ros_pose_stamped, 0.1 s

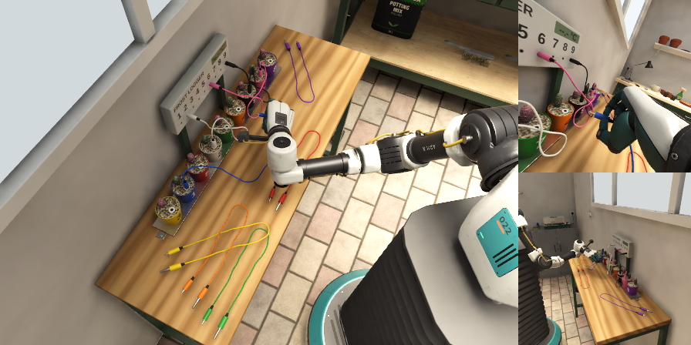R 352 -576 123, 13 -59 -80, -38 -77 51, 0, tips 18 35 106, 19 56 108, 6 45 62, -10 43 56, -22 42 50. Base. Camera 505 154 1064, -9 -50 -86, -98 19 -1
pose: {position: {x: 0.3518, y: -0.5763, z: 0.1231}, orientation: {x: 0.934, y: -0.165, z: 0.120, w: 0.294}}
gripper: {position: 0.0002}
thumb: {thumb_x: 0.0181, thumb_y: 0.0354, thumb_z: 0.1058}
index: {index_x: 0.0186, index_y: 0.0559, index_z: 0.1076}
middle: {middle_x: 0.0065, middle_y: 0.0452, middle_z: 0.0620}
ring: {ring_x: -0.0100, ring_y: 0.0432, ring_z: 0.0558}
little: {little_x: -0.0219, little_y: 0.0418, little_z: 0.0503}
base: {forward: 0.0000, left: 0.0000, turn_left: 0.000}

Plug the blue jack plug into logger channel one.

pose: {position: {x: 0.3242, y: -0.6026, z: 0.1584}, orientation: {x: 0.899, y: -0.168, z: 0.075, w: 0.398}}
gripper: {position: 0.0000}
thumb: {thumb_x: 0.0211, thumb_y: 0.0554, thumb_z: 0.0938}
index: {index_x: 0.0226, index_y: 0.0380, index_z: 0.0946}
middle: {middle_x: 0.0065, middle_y: 0.0445, middle_z: 0.0627}
ring: {ring_x: -0.0106, ring_y: 0.0431, ring_z: 0.0561}
little: {little_x: -0.0214, little_y: 0.0414, little_z: 0.0500}
base: {forward: 0.0000, left: 0.0001, turn_left: 0.000}
